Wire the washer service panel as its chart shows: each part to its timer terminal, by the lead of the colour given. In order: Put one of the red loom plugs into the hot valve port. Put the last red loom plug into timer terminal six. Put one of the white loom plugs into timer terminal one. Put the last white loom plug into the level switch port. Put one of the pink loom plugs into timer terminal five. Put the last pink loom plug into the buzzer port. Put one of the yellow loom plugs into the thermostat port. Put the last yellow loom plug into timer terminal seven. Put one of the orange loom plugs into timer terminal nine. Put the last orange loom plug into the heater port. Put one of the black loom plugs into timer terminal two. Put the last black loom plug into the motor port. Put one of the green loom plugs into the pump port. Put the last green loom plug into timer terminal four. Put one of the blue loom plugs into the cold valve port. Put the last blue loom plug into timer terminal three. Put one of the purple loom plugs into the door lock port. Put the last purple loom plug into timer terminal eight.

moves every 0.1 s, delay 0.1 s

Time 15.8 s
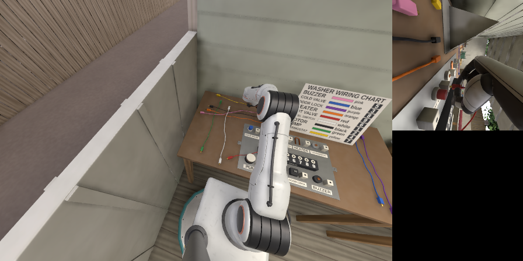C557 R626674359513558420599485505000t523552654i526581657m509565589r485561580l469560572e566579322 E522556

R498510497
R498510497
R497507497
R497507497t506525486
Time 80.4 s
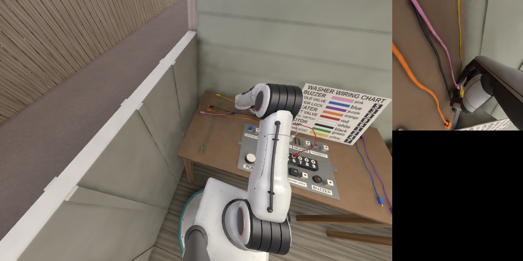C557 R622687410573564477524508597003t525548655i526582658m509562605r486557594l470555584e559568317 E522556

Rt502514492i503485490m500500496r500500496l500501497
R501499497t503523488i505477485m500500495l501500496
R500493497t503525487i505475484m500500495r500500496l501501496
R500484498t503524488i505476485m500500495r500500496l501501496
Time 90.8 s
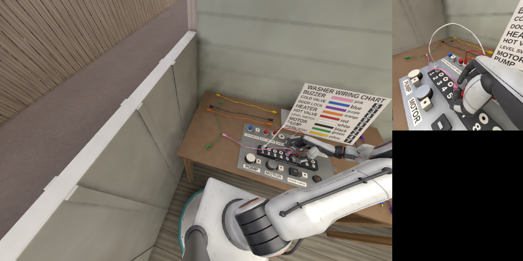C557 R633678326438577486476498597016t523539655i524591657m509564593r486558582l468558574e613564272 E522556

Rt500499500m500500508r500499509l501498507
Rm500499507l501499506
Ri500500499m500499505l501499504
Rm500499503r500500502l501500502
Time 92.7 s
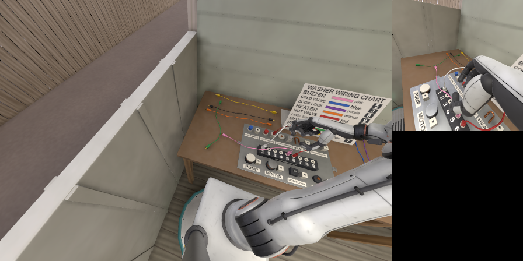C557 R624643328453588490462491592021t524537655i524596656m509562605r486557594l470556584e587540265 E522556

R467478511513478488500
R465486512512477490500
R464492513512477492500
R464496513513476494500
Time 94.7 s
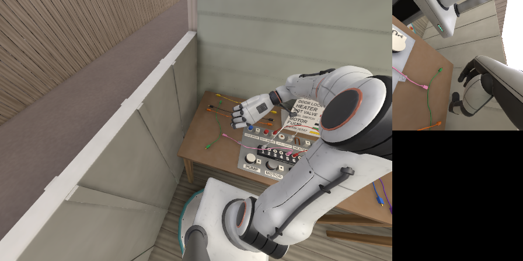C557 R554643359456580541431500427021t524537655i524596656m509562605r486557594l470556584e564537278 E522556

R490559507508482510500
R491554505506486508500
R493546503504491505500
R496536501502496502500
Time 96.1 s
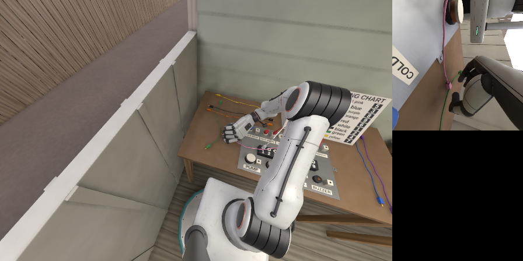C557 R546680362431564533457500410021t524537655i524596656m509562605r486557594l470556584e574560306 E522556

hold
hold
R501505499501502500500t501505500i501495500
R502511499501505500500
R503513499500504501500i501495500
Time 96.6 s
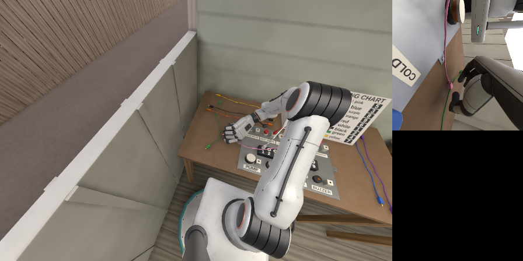C557 R547682363432564535455501411017t524540655i524594656m509562605r486557594l470556584e574560306 E522556

R502513499500502500500i500495500
R500511499500501500500t500501499i500495500
R499506499t500502500i500495500
R500503499t500503500i501495500
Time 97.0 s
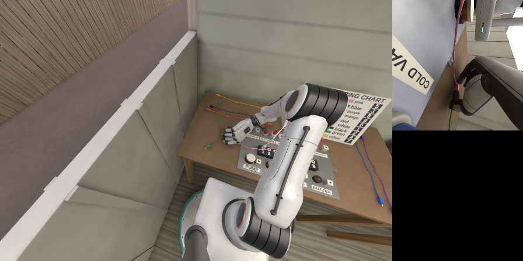C557 R547687363432564537452500412011t524542654i525588656m509562605r486557594l470556584e576563308 E522556

Rt500503500i500495500
Rt501504500i501495500
Rt500504500i501494500
Rt500504500
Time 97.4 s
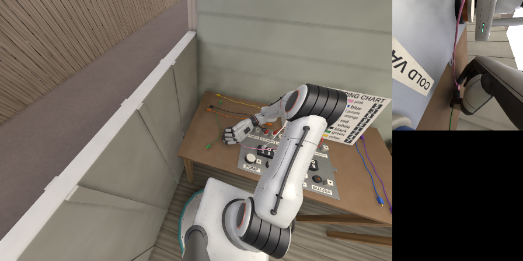C557 R547687363432564537452500412006t524546655i525585657m509562605r486557594l470556584e576563309 E522556

Rt500503500i501494499
Rt500503500i501494499
Rt500503500i501494499
R501498500t501503498i501495497
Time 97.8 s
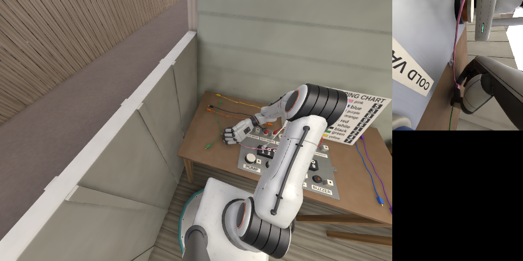C557 R547687363432564537452500412001t524550655i525583657m509562605r486557594l470556584e576563309 E522556

R500493500t502513493i503485492m500500496r500500497l500500497
R500485499t503522488i505478486r500500496l501500496
R500480499t502518491i503483490m500500495r500500496l501501496
R500486499t502514494i503486493m500500495r500500496l501501496
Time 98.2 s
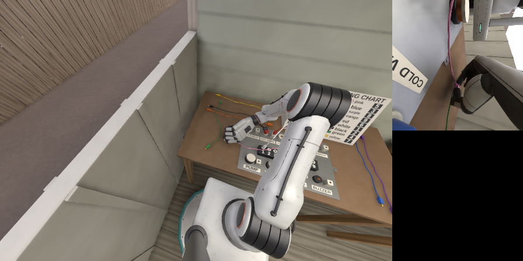C557 R547683363433564537452500412000t525551654i526581656m509562601r486557590l470556581e576561307 E522556

Rt502513494i503487493r500500496
Rm500500496r500501496l500501497
R500499499t501511495i501488494m500500496r500501496l500501497
R500497499i501488494m500500496r500501496l500501497
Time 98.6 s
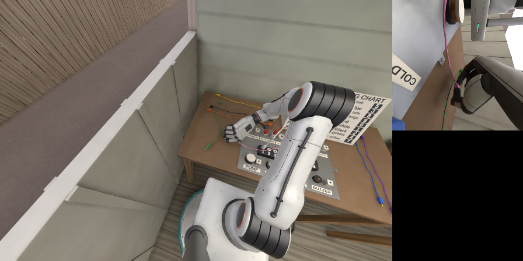C557 R547681363433564537452500412000t525551654i527581657m509562596r486558585l470557577e575559305 E522556

R500487499m500500496r500501496l500501497
R500475499500501499500m500501496l500501497
R499462498500505497500r499502498l500501498
R498453497500508496500
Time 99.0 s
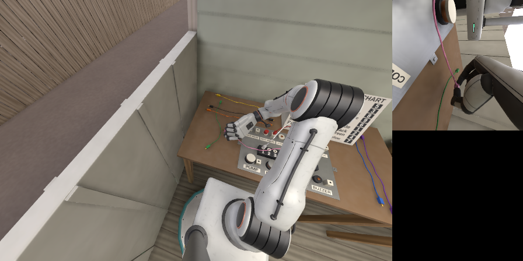C557 R547673363434565538451501413000t524551654i526581657m509563590r486559581l469559573e574556302 E522556

R499446496500511495500t502513494i503487493m500501499r499502499
R500442495500515495500t503517492i504483491
R506444491499519495500t503519490i504480488
R514449486497522497500t503522488i502478486r500501499
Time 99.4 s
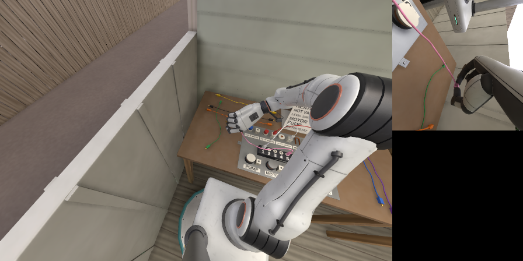C557 R547653362447570548437505423000t524552654i528581657m509564589r485560580l469559572e566540283 E522556

R523462482495525499500t503524487i501476484
R529478479494526501500t505525486i504475483
R532490478492526503500t506525486
R532496479491526505500
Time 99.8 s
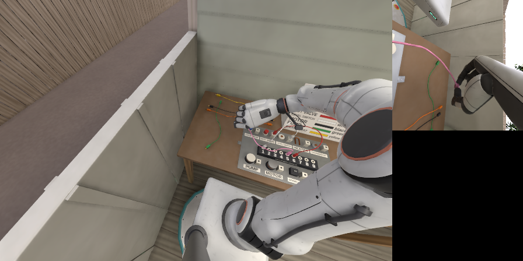C557 R560636355473576559410503456000t523552654i527581657m509564589r486561579l469559572e558531261 E522556

R530499480491525505500
R531499481491525505500
R530499481491525506500
R530499482492526506500
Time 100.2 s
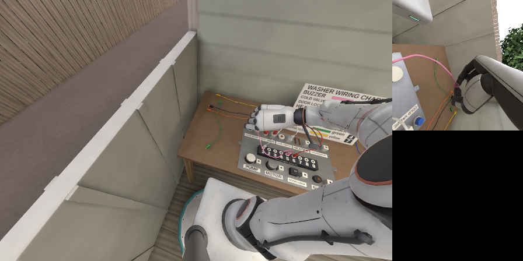C557 R572635347487581556401492489000t523552654i527581657m509564589r486561579l469559572e555529252 E522556

R530499482492526506500
R530499482492526507500
R530499482493525507500
R530500482493525507500
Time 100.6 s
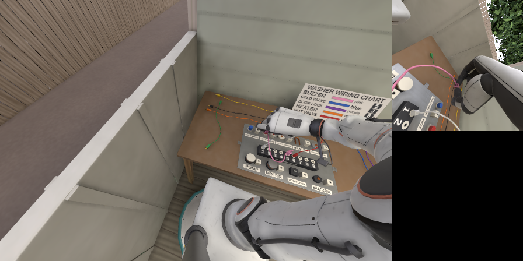C557 R586635339498587549406482530000t523552654i527581657m509564589r486561579l469559572e552529247 E522556

R530499483494526508500
R530499483494526509500
R531499482495525509500t507525486
R532500482495525509500
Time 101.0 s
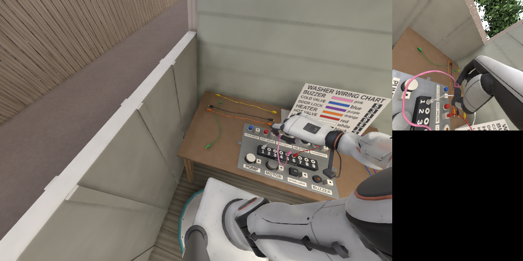C557 R600635331503592540428474565000t523552654i527581657m509564589r486561579l469559572e549529245 E522556

R532500482496525510500
R532500482496525511500
R533500481497525511500
R534500481498525511500
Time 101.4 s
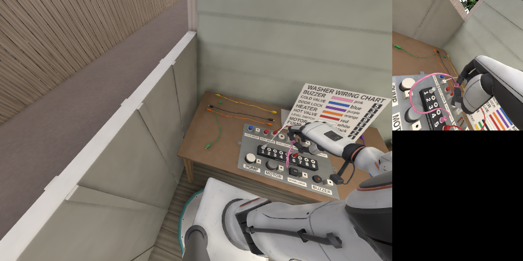C557 R615636321500594533468469589000t523552654i527581657m509564589r486561579l469559572e549529244 E522556

R535500480498525511500
R535500480498525511500
R536502480499525512500
R537504479500524513500
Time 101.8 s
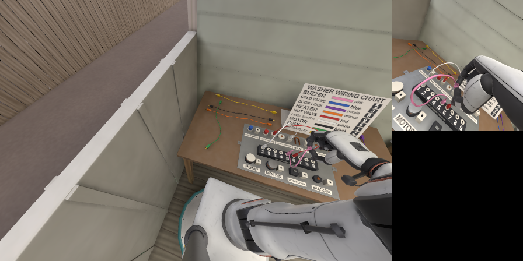C557 R631636313494594532510468594000t523552654i527581657m509564589r486561579l469559572e551529245 E522556

R537508478501523513500
R538511478501523514500
R537516478501522515500
R537521478501522516500
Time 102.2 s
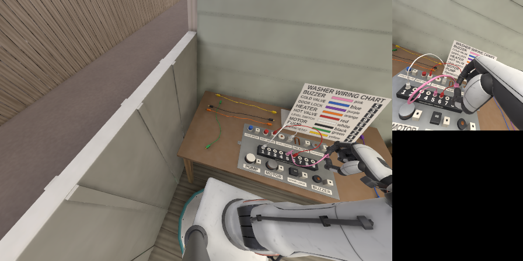C557 R646640303485591538549473583000t523552654i527581657m509564589r486561579l469559572e560529245 E522556

R537526478502522516500
R537529478502522516500t508526486
R539532476503521516500
R539535476503520515500
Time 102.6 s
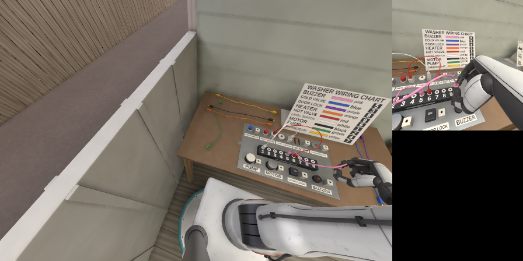C557 R662651294475584548578488561000t525552654i527581657m509564589r486561579l469559572e576533243 E522556

R532538481502516511500
R521539487501510506500
R510534494499505502500
R503528499
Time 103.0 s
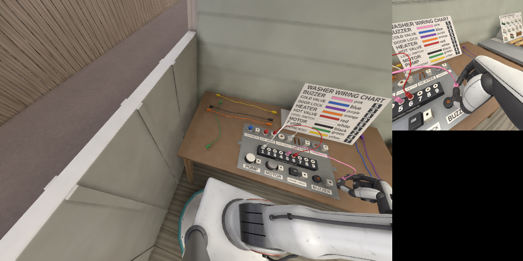C557 R674667286472577557590500544000t527551655i526581657m509564589r486561579l469559572e594542240 E522556

R500516501499500499500
R499506501
hold
Rt502523487i504478486m500500499l500501499
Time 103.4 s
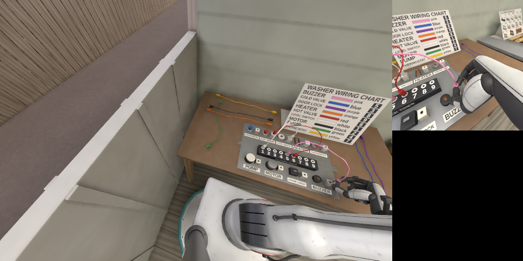C557 R675673286473578557590500543000t527551655i526581657m509564589r486561579l469559572e600545239 E522556

Rt502519490i503482489m500501497r500502497l500501498
Rt501514493i502486492l500501498
R498499501t501511495i500488494m500501499r499501499l500500499
R498500502i499488493m500500501l501500501
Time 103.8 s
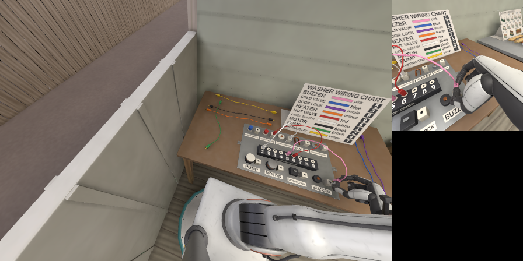C557 R675673286473578556590500543000t526551654i527581657m509565586r486562577l468560570e599545239 E522556

Ri501489494m500499502r500499501
hold
R499499500
hold
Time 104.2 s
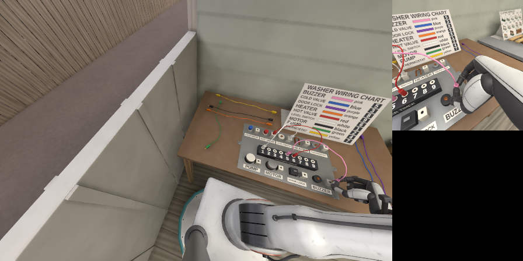C557 R674673287473578556590500543000t526551654i526581657m509564588r486561578l468560571e599545239 E522556

hold
R498501500500500498500
R498504500500500497500
R498504500
R499504500501500499500
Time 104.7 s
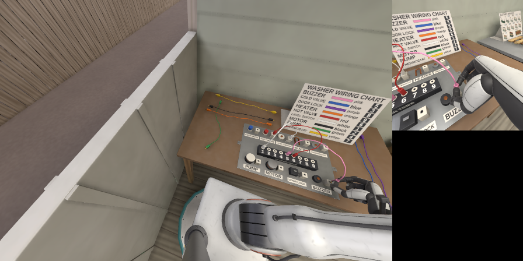C557 R674674287475579556590498543000t526551654i526581657m509564588r486561578l468560571e600545239 E522556

R499505501
R499505501
R499503500t501513493i502487493m500500501r500500501l501499501
R498502500t501516492i503485492
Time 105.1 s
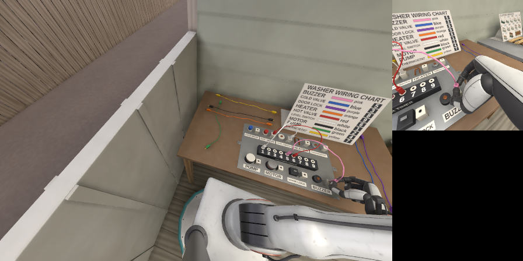C557 R674676287475578557590497543000t527551654i526581656m509564588r486561578l468560571e601546239 E522556

Rt502519490i504483490
Rt502521489i504480488
Rt502523488i502477486
Rt503525487i500475484
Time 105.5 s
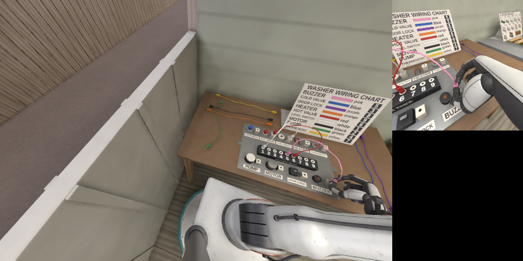C557 R674676287475578557590497543000t527552654i531580656m509564589r486561579l469559572e601547239 E522556

Rt504525486
Rt504526485i505475484
hold
R498501500
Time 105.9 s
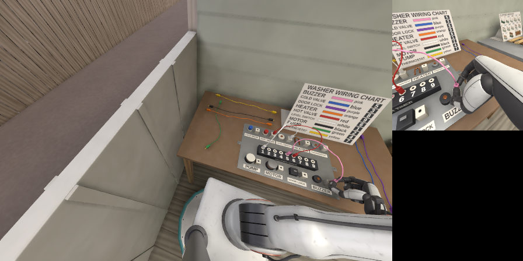C557 R674676287476578557590496543000t526551654i526581657m509564589r486561579l469559572e601547239 E522556

R498505500
R497508500
R496510500
R496511501
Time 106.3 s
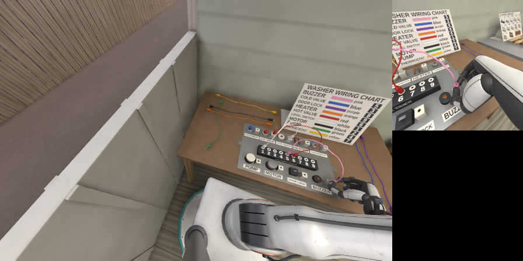C557 R675677287476578557590496543000t527551654i526581656m509564589r486561579l469559572e602547239 E522556

R496510501
R495508501t500526486
hold
hold
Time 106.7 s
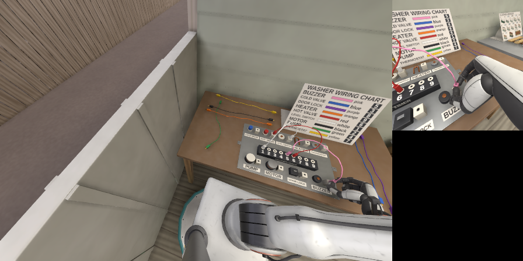C557 R675679287476578557590496543000t528551654i526581656m509564589r486561579l469559572e603548239 E522556

hold
R497503501
R499499500
R499498500
R499497500
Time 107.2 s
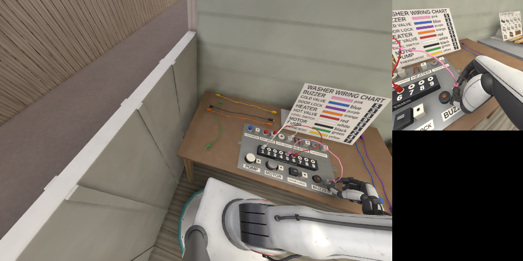C557 R674678287476579557590496543000t528552654i526581657m509564589r486561579l469559572e603548239 E522556

Rt501524487i505476485r499500499
Rt501524486
Rt502526485i506475483
hold
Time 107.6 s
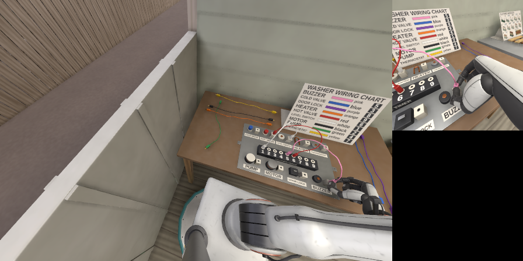C557 R674678287475578557590497543000t527552654i526581657m509564589r486561579l469559572e602548239 E522556

hold
hold
Rt501520489i504480488
Rt500507497i501493497
R499499500t500499500i499500500l500500501
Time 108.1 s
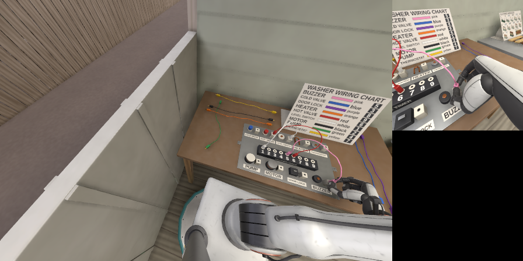C557 R674678287475578557590497543000t527552654i526581657m509564589r485561579l469559572e603548239 E522556

Rt500498500i499501500l500500501
Ri500502500l501500500
Rt501498500i500502500l501500500
Rt500495500i499506499m500499503r500499502l501499501
Rt499488500i499511499m500499508l500500504
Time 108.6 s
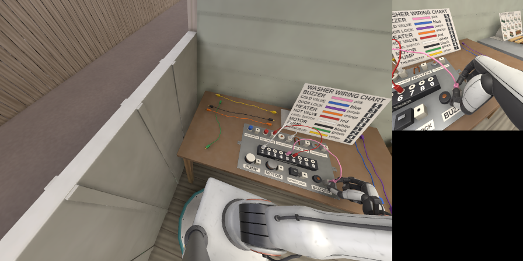C557 R674678287475578557590497543004t526549655i525584657m509564589r485561579l468559572e603548239 E522556

Rt498489501i499511499m500497510r500497508l501498505
Rt498493500i499507500m500499510r500498505l502497508
Rm499500507r501496506
Rm499501505r501497505l500501504
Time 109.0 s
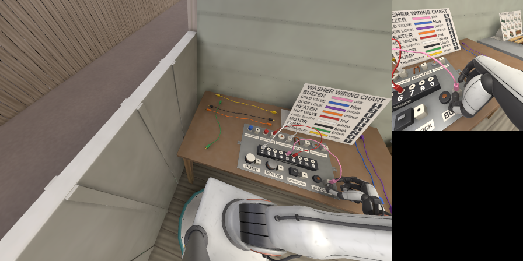C557 R674678287475578557590497543020t525537655i524596656m509561601r486558586l469556580e603548239 E522556

Rm500500503l501500503
Rr500500503l500500502
Rr500501502
Rl500500501
Rr499501502
hold
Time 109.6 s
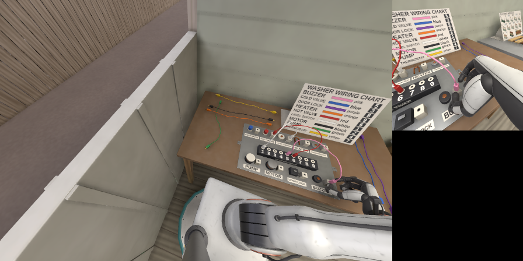C557 R674678287475578557590497543021t524536655i524596657m509562605r486556593l469556584e603548239 E522556

Rr500501501
R500498499
R502492493
R505483486
R506471482500501499500
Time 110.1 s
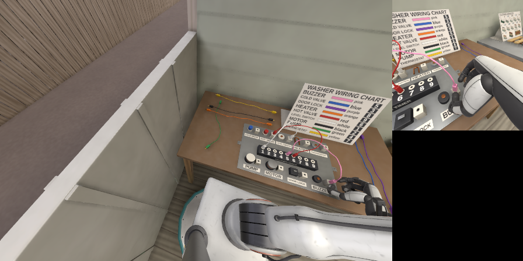C557 R675676285475578557590497543021t524536655i524596657m509562605r486557594l469556584e602547238 E522556

R506461483499501497500
R502449489498501492500
R498440496498502487500
R495437500498502484500
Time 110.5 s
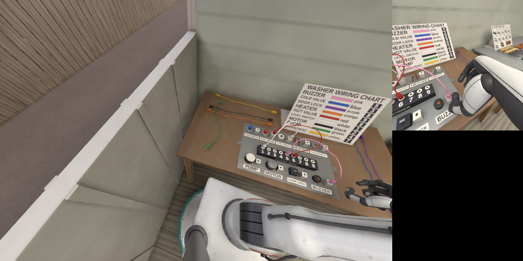C557 R678657279484581556590489541021t524536655i524596657m509562605r486557594l469556584e591540237 E522556

R495438501498502484500
R496444501498502486500
R497453501498501488500
R498472501499500493500
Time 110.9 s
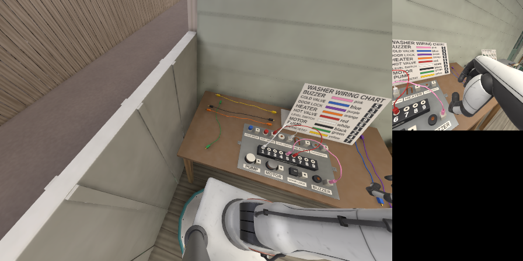C557 R678632278506585553587470539021t524536655i524596657m509562605r486557594l469556584e567531241 E522556

R499489501500500497500
hold
hold
hold
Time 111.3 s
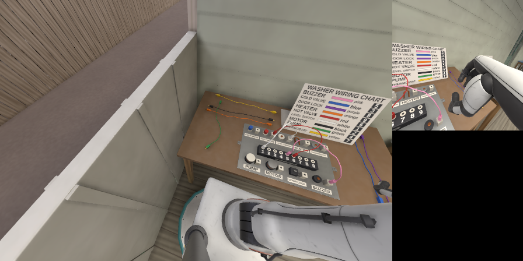C557 R678627278510584553586466539021t524536655i524596657m509562605r486557594l469556584e560529242 E522556

hold
B499500500
B491501500
B477504500
